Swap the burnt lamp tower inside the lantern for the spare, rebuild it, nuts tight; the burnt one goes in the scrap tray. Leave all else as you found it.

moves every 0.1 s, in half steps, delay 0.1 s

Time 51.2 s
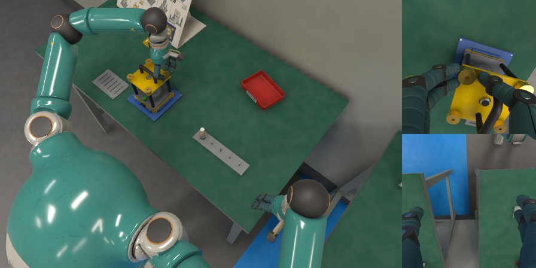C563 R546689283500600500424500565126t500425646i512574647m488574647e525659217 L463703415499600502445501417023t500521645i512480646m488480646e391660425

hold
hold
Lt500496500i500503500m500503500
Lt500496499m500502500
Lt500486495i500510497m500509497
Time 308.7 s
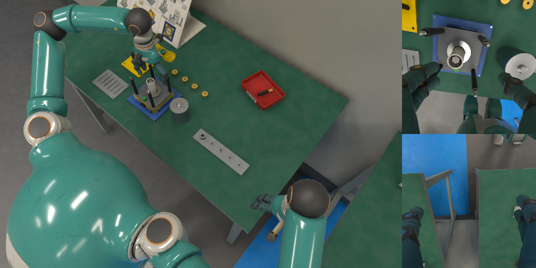C563 R546689283500600500424500565126t500425646i512574647m488574647e525658217 L456699408498600500588502452083t500551645i512450647m488450647e384654423

L542494462500464500500
L542496462500464500500
L540496463500466500500
L535498467500464500500
L528502472500464500500
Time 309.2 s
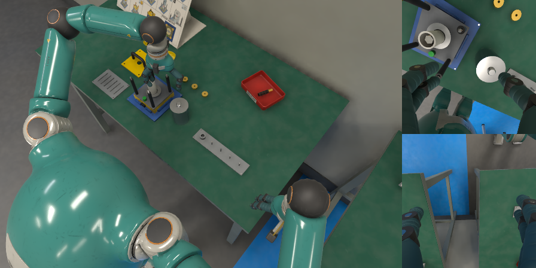C563 R546689283500600500424500565126t500425646i512574647m488574647e525658216 L466698399499600501598502480083t500551645i512450647m488450647e397650421

L524506477500468500500
L521512481500472498500
L521530481500482498500e519500495
L521546481500494500500
L516546488
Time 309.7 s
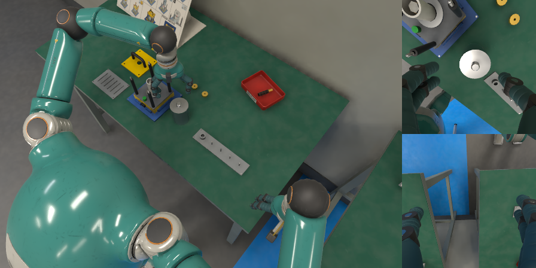C563 R546690283500600500424500565126t500425646i512574647m488574647e525659217 L472703393499600501600501504083t500551645i512450647m488450647e404650419

L507538495
L500520498
hold
L500500500
hold
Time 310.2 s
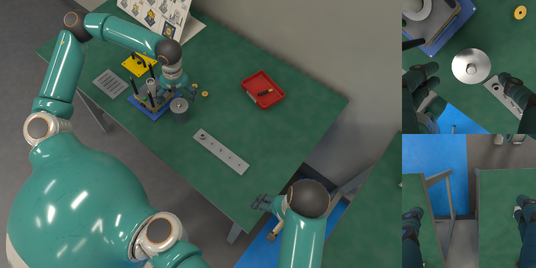C563 R546689283500600500424500565126t500425646i512574647m488574647e525658217 L474710391499600501600501504083t500551645i512450647m488450647e405652420

L502502500t500494500i500503500m500504500
L504512501t500493500i500504500m500505500
L506524501t500494500
L506536501t500498500i500504500m500505500
L504542501i500504500m500505500
L502540500i500504500m500505500
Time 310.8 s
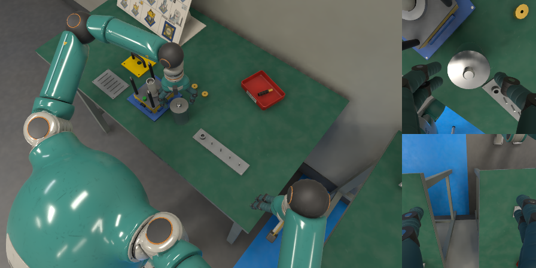C563 R546689283500600500424500565126t500425646i512574647m488574647e525658217 L475716392499600501600501504072t500545645i512455647m488456647e407656421

L500530500t500498500i500505500m500505500
L500516500t500495500i500505500m500505500
Li500505500m500505500
Lt500495500i500505500m500501500
Lt500499500i500505500
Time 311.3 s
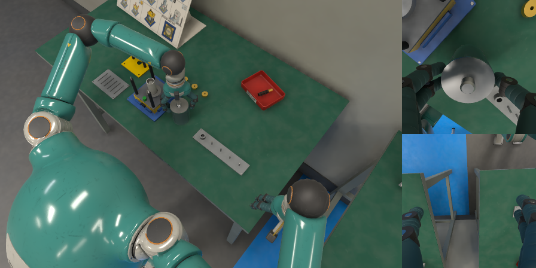C563 R546689283500600500424500565126t500425646i512574647m488574647e525658217 L475721392499600501600501504063t500541646i512461647m488460647e407658421

Lt500496500i500503500m500503500
L500500500t500489499i500507499m500509499
Lt500482497i500512498m500514498
Lt500481496i500514497m500515497
L500498500t500481496i500515497m500516497
L500484500
L500464502
